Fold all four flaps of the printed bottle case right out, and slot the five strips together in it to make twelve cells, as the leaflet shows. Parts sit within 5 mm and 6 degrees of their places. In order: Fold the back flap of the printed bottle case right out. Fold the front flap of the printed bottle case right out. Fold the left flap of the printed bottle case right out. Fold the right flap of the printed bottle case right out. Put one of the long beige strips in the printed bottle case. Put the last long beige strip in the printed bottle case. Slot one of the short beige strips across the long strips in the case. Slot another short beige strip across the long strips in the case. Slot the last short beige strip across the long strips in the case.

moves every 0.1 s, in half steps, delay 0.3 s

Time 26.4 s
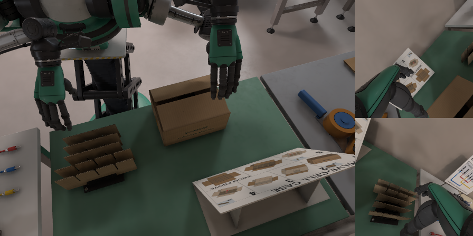C559 R421638344501600500504500400096t515488623i521606624m504606625r487607622l472604602e336610365 L523619355500600499497501600096t515512623i521394624m504394625r487393622l472396602e531636430

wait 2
Ri501500500r500489501l500498501
Ri502500500m501500500r500458494l502476507
Rm502500500r502436467l506446496
Rm502500500r503448447l507438468
Ri501500500r502475456l504461454
Rl502488462
hold
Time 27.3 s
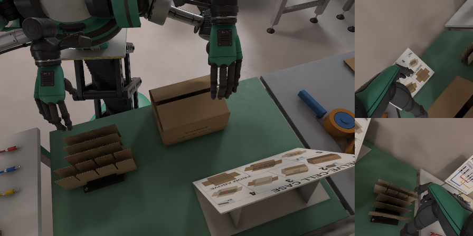C559 R421638344501600500504500400096t515488623i522605624m504606625r487579621l473590608e336610365 L523619355500600499497501600096t515512623i521394624m504394625r487393622l472396602e531636430

Rt504500500i498501499m499499500r500499496l502498496
Rt518509501i499510496m498486501r500500505l500500494
Rt517513501i500509496m498485501r500502507l500500494
Rt512514501i502508496m497487502r500502508l500500494
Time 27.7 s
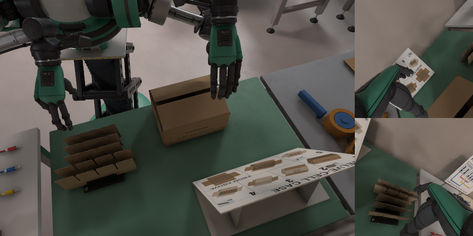C559 R421638344501600500504500400096t515488623i524605624m506606625r490539571l479539562e336610365 L523619355500600499497501600096t515512623i521394624m504394625r487393622l472396602e531636430

Rt505513500i502506497m499485499r500501506
Rt503511499i501506497m499485498r500499504
Rt503509499i501506497m500485498r500499504
Rt503505499i500506497m500487498r500499504
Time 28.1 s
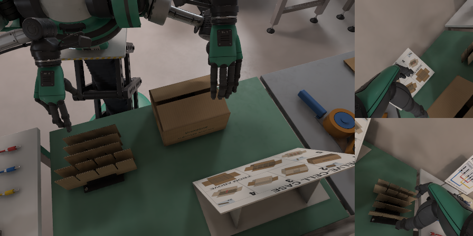C559 R421638344501600500504500400091t531497624i523613621m504593626r490540575l479539556e336610365 L523619355500600499497501600096t515512623i521394624m504394625r487393622l472396602e531636430

Ri500506497m501488498r500499504
Rt503500499i500506496m501488497r500499504
Rt503500499i501505496m501489497r500500504
Rt504500500i501505496m501490498r500500504
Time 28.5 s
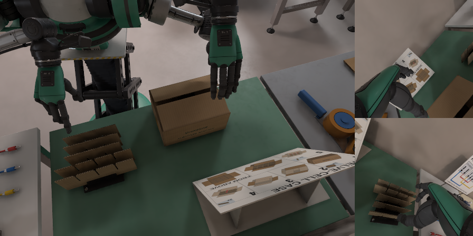C559 R421638344501600500504500400071t536511623i524619618m503574625r490539582l479538554e336610365 L523619355500600499497501600096t515512623i521394624m504394625r487393622l472396602e531636430

Rt506500500i501507495m500490498r500500504
Rt507500499i501509493m500490497r500500504 Lt504500500i500497499m500501500r500501500l500501500
Rt508500498i501508493m500490496r500500504 Lt518491501i501493497m500514501r500509502l500509505
Rt509500497m501491496r500500504 Lt517487501i502494497m500515501r499515503l497513506
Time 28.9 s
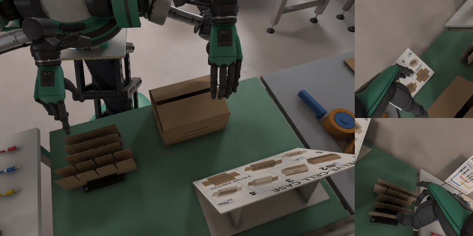C559 R421638344501600500504500400067t540511623i525626613m504560621r490538587l479538554e336610365 L523619355500600499497501600096t515512623i521394624m504394625r487393622l472396602e531636430

Rt509500497i501506493r500500504 Lt513485501i503494498m499513502r496515502l496513506
Rt509501497i501507492r500500504 Lt508485499i502494497m499515499r496515501l497513505
Rt508501497i501507493r500500504 Lt505488499i501494497m499515498r498515500l498514503
Rt508501497r500501504 Li501494497m500515498r501515499l499514503
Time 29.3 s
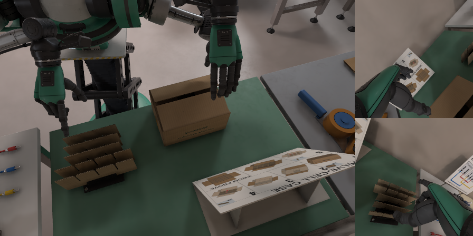C559 R421638344501600500504500400065t549511621i526635606m504548617r490538592l479538554e336610365 L523619355500600499497501600092t529505624i522391623m504405626r487401623l471403606e531636430

Rt507501497i500502498r500501504 Lt503497499i501492495m500513497r502514498l500514502
Rt507501497r500501504 Lt504499499i501493496m501512498r502514498l503513500
Rt507501497r500501504 Lt506500499i500494496m501511498r502514497l504512500
Rt507501497r500501504 Lt508500498i501492494m501510498r502514496l505512499
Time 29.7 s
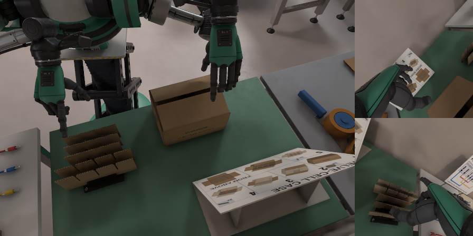C559 R421638344501600500504500400067t560512617i527643597m505545616r490538598l479538554e336610365 L523619355500600499497501600071t537489623i524384620m503422625r484420624l468422612e531636430

Rt507501496r500501504 Lt509500498i501493495m500510498r502513495l505512498
Rt507501496r500501504 Lt509500497i501492493m500510497r501511496l505512497
Rt507501496r499502504 Lt509500497i501491492m500510497r501510497l505512497
Rt506501496r499502504 Lt509500497i501492492m501510496r501509497l504511496 B499502501
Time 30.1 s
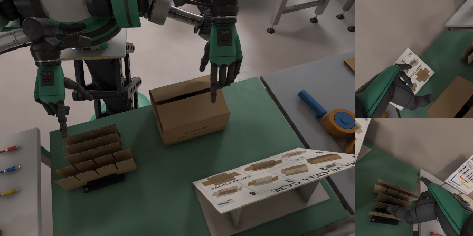C559 R421638344501600500504500400066t569513613i527644597m505545616r490540603l479538554e336610365 L523619355500600499497501600068t543489622i525375614m504436622r487438620l471437613e531636430

Rt506501495r500502504 Lt509499497i501490490m501509496l504511495 B497506504
Rt506502495r500502504 Lt509499497i501492492m501507497 B494512508
Rt506502495r500502504 L505500503t509499497l503506496 B490518511
Rt506502495r500502504 Lt509499496i500498498l502504497 B487524515
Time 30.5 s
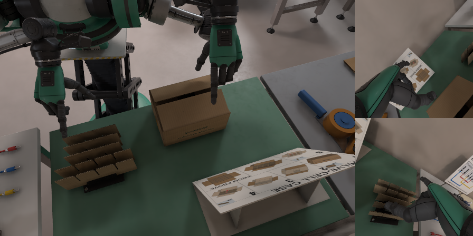C559 R421638344501600500504500400065t577515608i527644597m505545616r489542608l479538554e337610365 L523619355501600499496501600067t555488619i526364605m504449619r488452616l478453609e531636431

Rt506502495 Lt508499495l501504497 B484529518
Rt506502495r500501501 Lt508498495l501503497 B482533521
Rt506502495 Lt508498495l500503497 B480537523
Rt506502494 Lt508498495l500502497 B479540525
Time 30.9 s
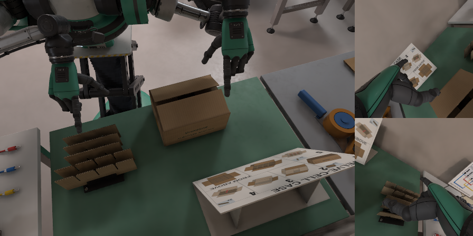C559 R432638348501600500507500400062t585517602i527644597m505545616r489545614l479538554e346610367 L533619363501600500493500600066t566487615i527357597m505456616r489455615l481462604e538636439

Rt506502494 Lt507498495l501502497 B478541526
Rt506502494 Lt507498495l501502497 B477542527
R499498501t505503494 Lt506498495l501502496 B477542527
Rt505503494 Lt506498495l501502497 B477541526
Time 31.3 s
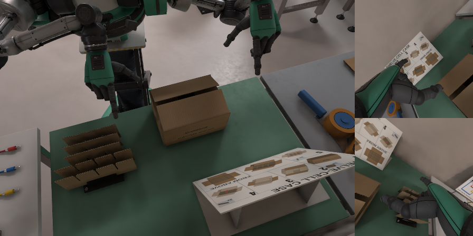C559 R454638359501600500514500401060t592520596i527644597m505545616r489546615l479538554e367610372 L553619380501600500487501599064t576485608i527357597m505456616r489455615l482466600e554636457

Rt505503494 Lt506498495l501502496 B479539525
Rt505503493 Lt506498495l501502496 B480537523
Rt505504492 Lt506498495 B482533521
Rt505504491 Lt506498494l501501496 B485528518
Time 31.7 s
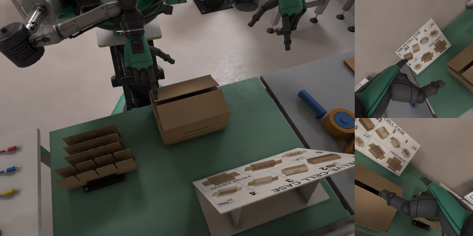C559 R478638375500600500522500402056t599523588i527644597m505545616r489546615l479538554e391610380 L576619403500600499479501598061t585482602i527357597m505456616r489455615l483468595e570636479

Rt505505490 Lt506498494l501501496 B488523515
Rt506506487 Lt506498494l501501496 B491517511
Rt506507486 Lt505497494l500501496 B494511507
Rt505507486 Lt506496493l500501496
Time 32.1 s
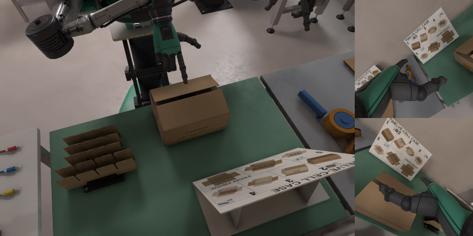C559 R497638388500600500528500404052t606527578i527644597m505545616r489546615l480538554e409610387 L593619423500600499473501596059t592480595i527357597m505456616r489455615l484471591e582636498

Rt504507487 Lt508495489l502500497
Rt503506489 Lt509494486l503499497
Rt501504492 Lt508493485l503499497
Lt507492484
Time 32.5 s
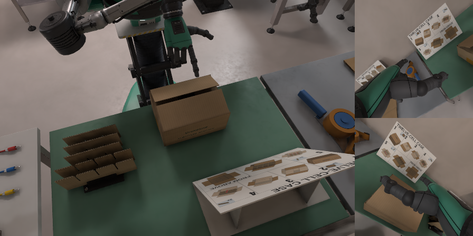C559 R503638393500600500530500405044t613535562i527644597m505545616r489546615l479538554e415610390 L598619430500600499471501596055t599477588i527357597m505456616r489455614l485472585e586636505

Lt506493485l502498498
Lt505493486l502498498
Lt503494488l502498498
Lt502495490l502498498
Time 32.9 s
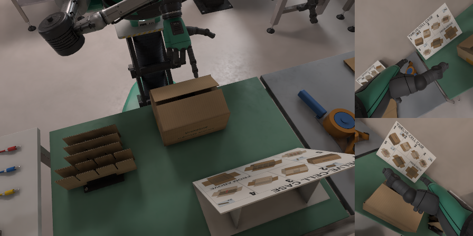C559 R503638392501600500530500405038t615541551i527644597m505545616r489546615l479538554e415610390 L598619429501600500471501596047t610468570i527357597m505456616r489455614l486473581e586636505

Ll502498498
Ll502498498
Ll502498497 E493499
E471498
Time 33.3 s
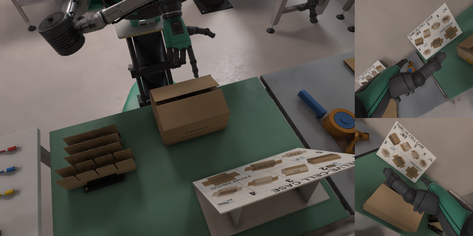C559 R503638392501600500530500405038t615541550i527644597m505545616r489546615l479538554e415610390 L598619429501600500471501596040t615461555i527357597m505456616r489455615l486473578e586636505

Ll501498498 E438495
Ll501498498 E406493
Ll501498497 E387491
Ll501498497 E387491
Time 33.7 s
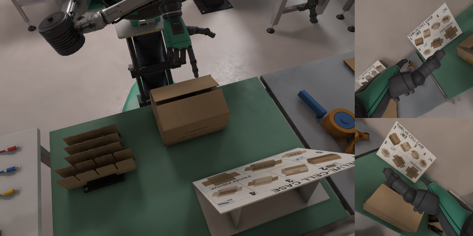C559 R503638392501600500530500405038t615541550i527644597m505545616r489546615l479538554e415610390 L598619429501600500471501596038t615459551i527357597m505456616r489455614l487472573e586636505

Ll501498497 E407493
Ll501498497 E441495
Ll501498497
Ll501498497
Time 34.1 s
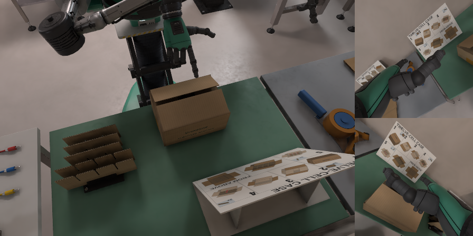C559 R503638392501600500530500405038t615541550i527644597m505545616r489546615l479538554e415610390 L598619429501600500471501596038t615459551i527357597m505456616r489455614l487470570e586636505

Ll500498497
hold
Ll500498498
Ll500498498
